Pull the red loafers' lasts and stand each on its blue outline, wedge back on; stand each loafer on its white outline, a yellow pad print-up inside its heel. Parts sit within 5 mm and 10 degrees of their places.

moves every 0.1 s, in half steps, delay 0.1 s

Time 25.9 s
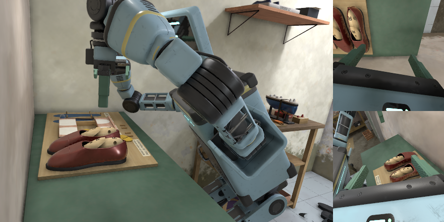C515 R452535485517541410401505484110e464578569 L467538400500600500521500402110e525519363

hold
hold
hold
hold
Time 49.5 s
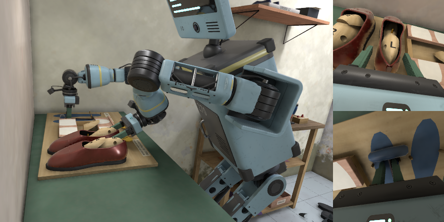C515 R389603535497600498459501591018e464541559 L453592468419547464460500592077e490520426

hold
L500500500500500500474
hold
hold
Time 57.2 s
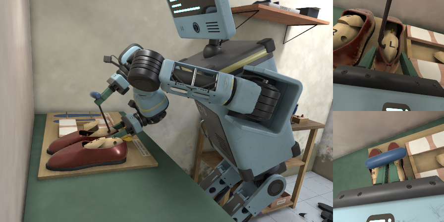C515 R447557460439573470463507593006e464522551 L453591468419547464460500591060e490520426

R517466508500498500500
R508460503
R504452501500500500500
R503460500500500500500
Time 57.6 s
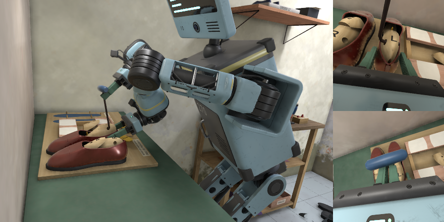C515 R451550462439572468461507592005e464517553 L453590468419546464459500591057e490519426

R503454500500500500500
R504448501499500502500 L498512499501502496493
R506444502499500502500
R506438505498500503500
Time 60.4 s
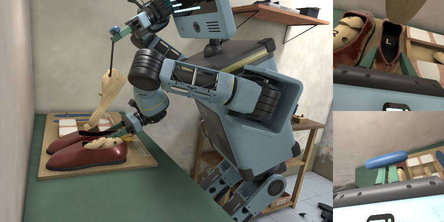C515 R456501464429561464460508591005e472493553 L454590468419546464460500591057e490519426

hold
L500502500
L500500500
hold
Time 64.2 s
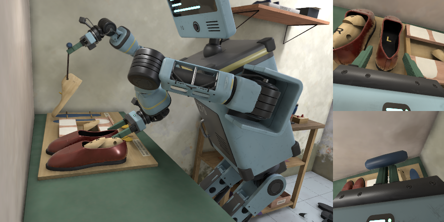C515 R391520530429560464460508591005e481523596 L458588470420548464460500592078e491518427

R518526506500502500500 L508450456511500476500
R529526512 L489462422516502459500
R540524517 L479474399521502449476
R547528518 L478490393523502447500e554488340
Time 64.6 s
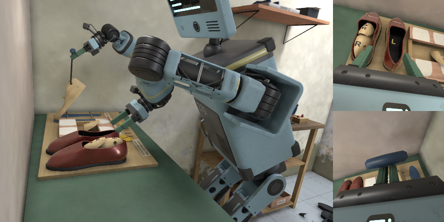C515 R395526532428560465462508592005e484525601 L460578461430564470461500592078e493510409

R548534519e540510540 L479504409519502455500e549500382
R547538521 L485512434515500466500
R544538521 L490510460507500480500
R543544520 L496508482502500491500
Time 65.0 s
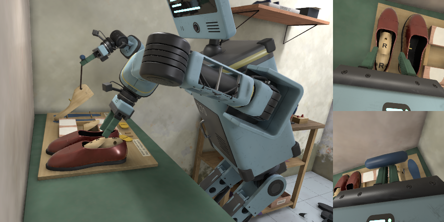C515 R405533536428560465462508592005e492528609 L456578442454587482462500592054e503509382

R541550519
R544554518
R539552515
R532544511
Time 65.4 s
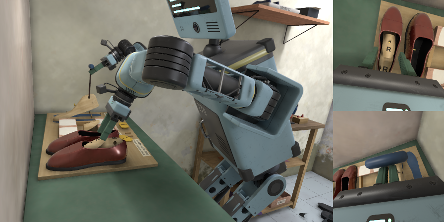C515 R415543540428560465462508592005e502531616 L455579440458589482462500592054e504510380

R521534509 L500500500
R512522507
R506510502
hold
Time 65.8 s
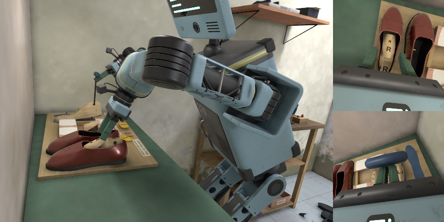C515 R419551542428560465462508592005e508532620 L455579440458589482462500592054e504510380

hold
hold
R500502503500498500500 L498504499
R502506504500496500500 L494508498502498501500
R505512504 L492516497500498503500
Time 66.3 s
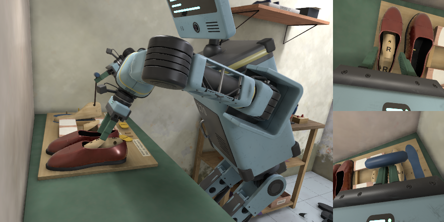C515 R420552542429560465461508592005e508532620 L455579440458589482462500592054e504510380

R506516505502498501500 L491520496499498502500
R509518504 L492522497499498502500
R509518504500498500500 L492522497
R508518503 L496518499
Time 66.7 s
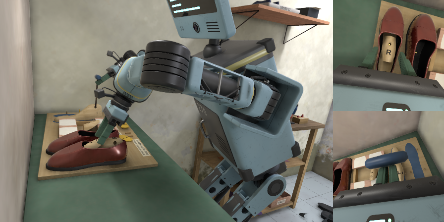C515 R421555543429560464460507591005e510533621 L453583439457588481460500592054e503513380

R506516502 L498510499
R504514501 L498504499
R502512501
L500500500
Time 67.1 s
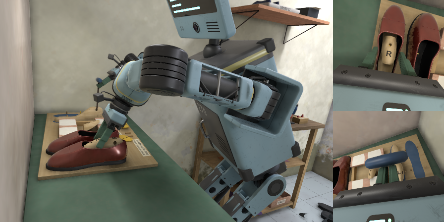C515 R422558544429560463459508591005e512533622 L453586439457588481460500592054e503514380

hold
R500502500
L500500500500500500460
L500500500500500500460
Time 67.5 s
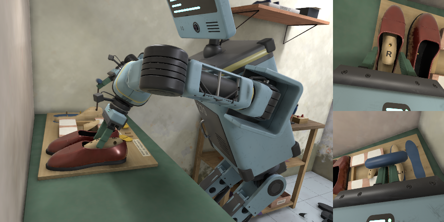C515 R422559544429560463459508591005e512533622 L453586439457588481460500592054e503514380

L500500500500500500460
L500500500500500500462
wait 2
L500498500
L500494500
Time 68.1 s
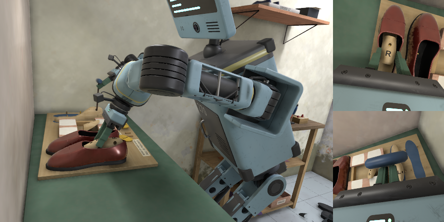C515 R422559544429560463459508591005e512533622 L453586439457588481460500592035e503514380

L500492500
L502490501
L502492501
L500494500
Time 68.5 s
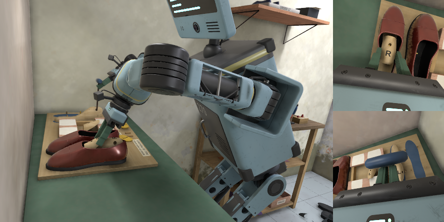C515 R422559544429560463459508591005e512533622 L453584439457588481460500592035e503514380

hold
hold
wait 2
Le499524492
Re500500500 Le498548486
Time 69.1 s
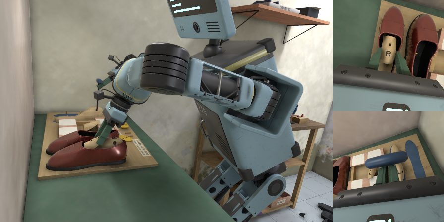C515 R422559544429560463459508591005e512533622 L453584439457588481460500592035e503515380

L500502500e499552484
Le500554487
R500500500 L500496500
R500496500 L502488501e501514496
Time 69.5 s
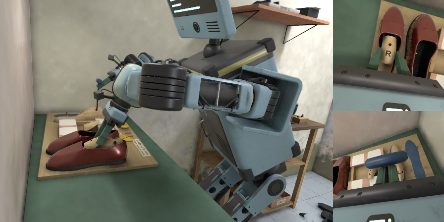C515 R422559544429560463459508591005e512533622 L453584439457588481460500592035e503524378

R502494497 L502472501e502494497
R504494491 L502460501e502482501
R506498482 L497450510e497472510
R511500476 L491448526501502498500e490470523
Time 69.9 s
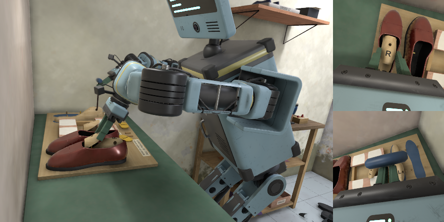C515 R423558542429561463459508591005e511533621 L453577439457588481460500592035e503522378

R513500472 L483456550500504497500
R512500471 L472472577500506497500
R510500477 L466488597501508496500
R507500480 L462494607501510496500
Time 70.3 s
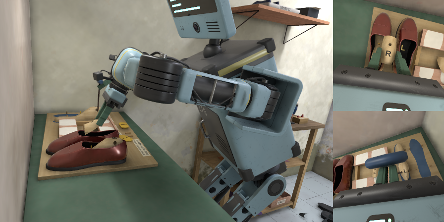C515 R425558537429561463459508591005e509534620 L449570449458589482462500593035e499519386

R507494488 L463502605501510496500
R503486492 L464510603500508497500
R501476498 L466528595500508497500
R500466500 L470548585500508497500
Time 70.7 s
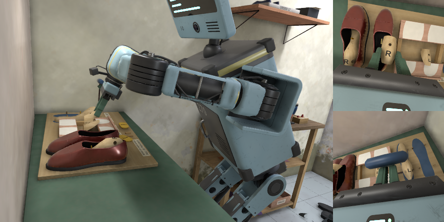C515 R426557534429561463459508591005e507534619 L442570472461591485469502595035e491520408

R500466500 L472562577500508497500
R500470500e499488502 L474570571501506498500
R500482500 L478564559501506498500
R500492500 L484548541
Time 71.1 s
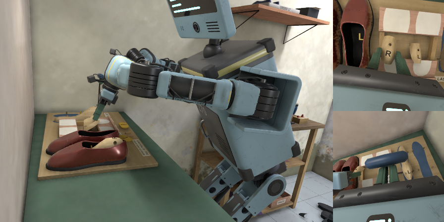C515 R426551534430561463459508591005e506532619 L436582489463592487474503596035e490528426

R500498500 L491526521
L497512508
hold
hold
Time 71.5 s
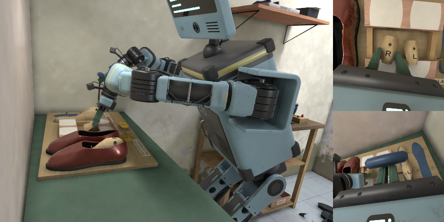C515 R426550534429561463459508591005e506532619 L433589495463592488475503597035e490532434

L501502498
L501504498
L500510500
L500516500
L500518500
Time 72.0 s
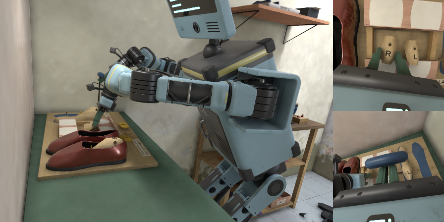C515 R426550534429561463459508591005e506532619 L433590495462592488475503597035e490533433

L501516498501500498500
L501512498
L500508500
hold
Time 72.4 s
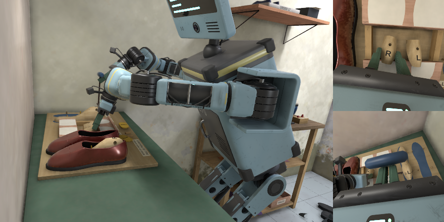C515 R426550534429561463459508591005e506532619 L433593495463592488475502597035e490535433

L502500501498500499518
hold
hold
L498500499
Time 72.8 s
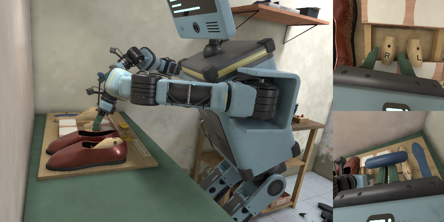C515 R426550534429561463459508591005e506532619 L434594495464592488475503597053e490535434

hold
hold
hold
L500490500
L501478498500500503525
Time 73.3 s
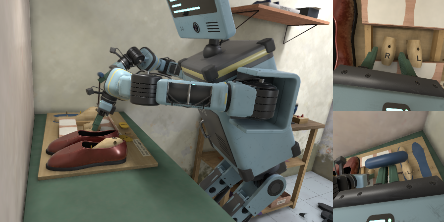C515 R426550534429561463459508591005e506532619 L433594495464592488475503597053e490535434

L508462489499500504500
L521452476497498510500
L535448457494496518500
L552452439492494524500
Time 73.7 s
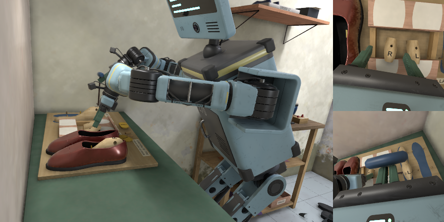C515 R426550534429561463459508591005e506532619 L435586492460591487475503597078e490530429

L561462426491494528500
L565474421491492531500
L565482421491492531500
L562488424490492530500
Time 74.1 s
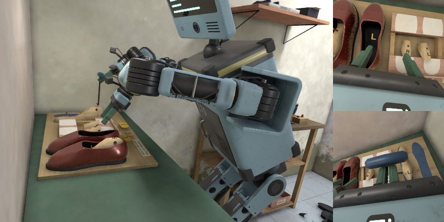C515 R426550534429561463459508591005e506532619 L448578478443580480470503595078e490522413

L565490424490492530500e510476460
L568494421491492531500e514448478
L566502422490492533500e515424504
L563512427490492530500e509442522
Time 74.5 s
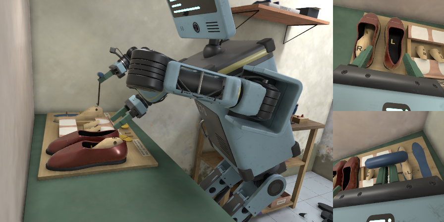C515 R426550534429561463459508591005e506531619 L462576461428563472464501593078e493516404

L551518443491494521500e501482521
L531514463495496514500
L516512479
L505504494499498502500
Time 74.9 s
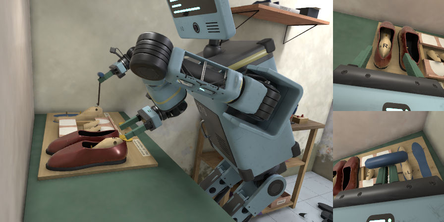C515 R426550534429561463459508591005e506532619 L472578449419548466461499592078e494509408

hold
hold
L495510496
L488522493499500502500
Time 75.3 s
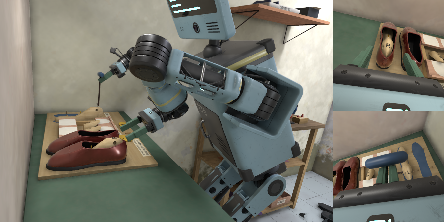C515 R426550534429561463459508591005e506532619 L473579448419547465460499592078e494510408

L478534489497498500500
L472540487
L472540487
L474538488
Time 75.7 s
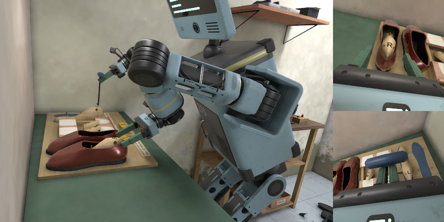C515 R426550534429561463459508591005e506532619 L469585446419547464459501591078e493514407

L479528491e497512498
L486518495e500506500
L494510498e499502502
hold
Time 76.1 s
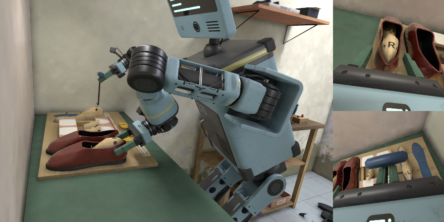C515 R426550534429560463459508591005e506531619 L464591444419547464459500591078e492517407

hold
L500498500500500500473
hold
hold
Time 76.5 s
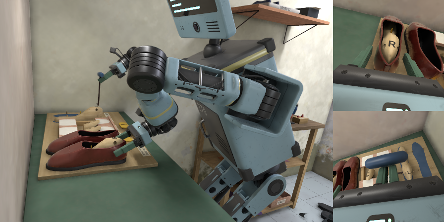C515 R426550534429561463459508591005e506531619 L464592444419547464459501591073e492517407

hold
hold
hold
Le500514490
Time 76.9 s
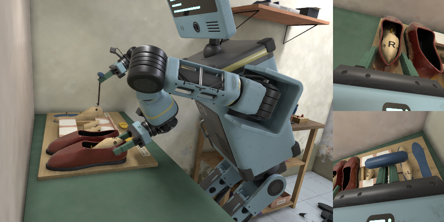C515 R426550534429561463459508591005e506531619 L464592444419547464460500591061e492517407

L500502500e500540470
Le502560454
Le505566456
Le509566459
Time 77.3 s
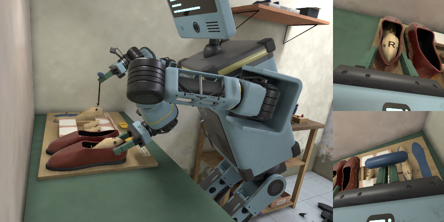C515 R426550534429561463459508591005e506532619 L464591444419546464460500592060e492524401

Le512570461
Le514568468
hold
Le504520491
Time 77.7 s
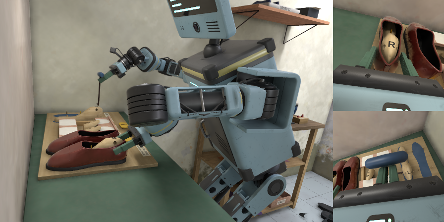C515 R426550534429561463459508591005e506531619 L464591444419546464460501592060e495539393

hold
hold
hold
R505498484
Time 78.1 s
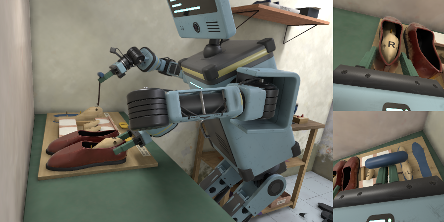C515 R427550534429561463459508591005e506532619 L464591444419546464460501592060e495540393

R512498464501500498500
R520498440501500496500
R528498421502500494500
R533496404502500494500
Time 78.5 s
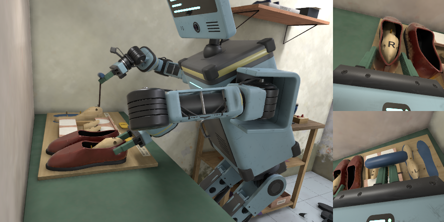C515 R430549525431562464459508591005e501532615 L464591444419546464460501592060e495540393

R536496397502500494500e418490430
R536496399502500494500
R534496403502500494500
R535496401503498492500
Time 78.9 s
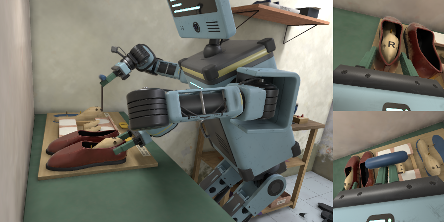C515 R439548502434566465460508591005e480530596 L464591444419546464460501592060e495540393

R536496397503498492500e435478393
R537496395502500494500e443476389
R539496396502500494500e453480384
R536496399502498494500e465480388
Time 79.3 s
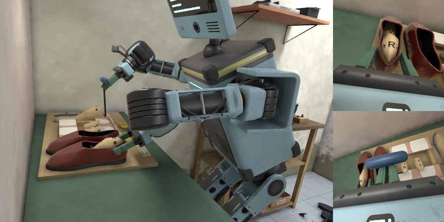C515 R446548482437570466460508591005e470527579 L464591444419546464460501592060e495540393

R534496403502498494500
R537496402502500494500
R539496399502500494500
R536496399502500494500
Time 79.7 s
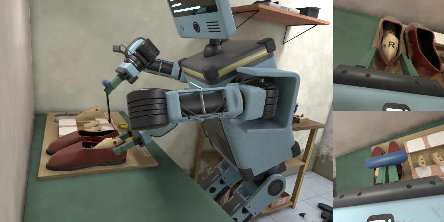C515 R455547459441574468460508591005e463522548 L464591444419546464460501592060e495540393

R534496403502498494500
R535498404502498494500e515480398
R535506404502500494500
R530522417502500494500
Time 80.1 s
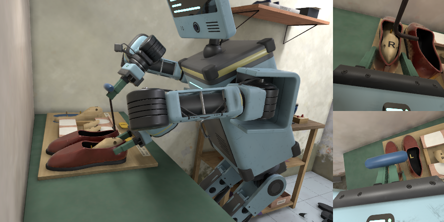C515 R463547438445577469460508591005e466519526 L464591444419546464460500592060e495540393

R522536434
R514540458501498498500
R508536476
R503522492
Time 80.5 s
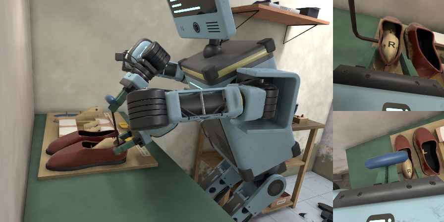C515 R466555427446579470460507591005e469523516 L464591444419546464460500592060e495540393

R501508498
hold
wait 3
R498500503
R495502506
